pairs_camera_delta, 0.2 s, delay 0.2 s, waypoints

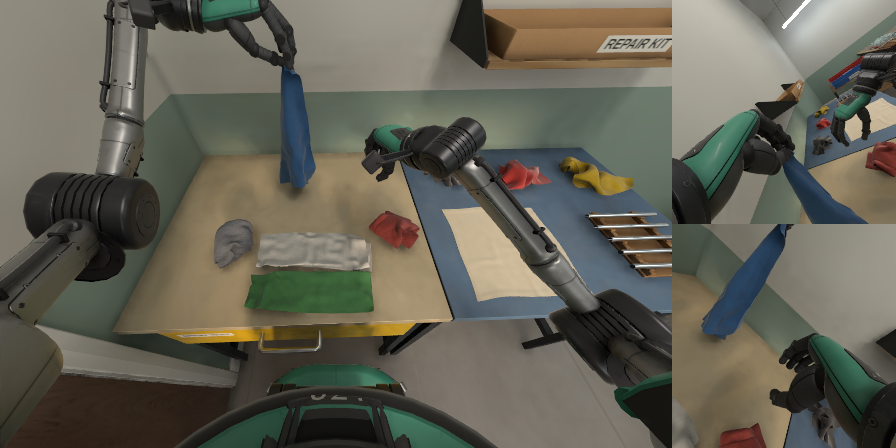R 90 -133 508, -11 31 95, -28 -92 27, 42, tips 14 18 124, 21 75 125, 4 75 125, -13 76 122, -28 77 109. L -95 -302 419, 57 41 72, -80 49 35, 0, tips 14 -47 121, 24 -52 125, 4 -56 125, -13 -49 122, -28 -51 109. Base. Head 0 46. Camera 1303, 0 -61 -79

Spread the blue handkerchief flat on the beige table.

R: position x=+0 y=+0 z=+0 rotation rx=-0.5 ry=+0.3 rz=+0.2 grip=-1 thumb thumb_x=+0 thumb_y=+0 thumb_z=+0 middle middle_x=+0 middle_y=+0 middle_z=+0 ring ring_x=+0 ring_y=-1 ring_z=+0 little little_x=+0 little_y=+0 little_z=+0 | L: position x=+4 y=+4 z=-8 rotation rx=-0.1 ry=+6.0 rz=+8.2 thumb thumb_x=+5 thumb_y=-21 thumb_z=-11 index index_x=-4 index_y=+14 index_z=-7 middle middle_x=+0 middle_y=+9 middle_z=-4 ring ring_x=+0 ring_y=-1 ring_z=+0 little little_x=+0 little_y=-1 little_z=+0 | base forward=+0 left=+0 turn_left=+0.0
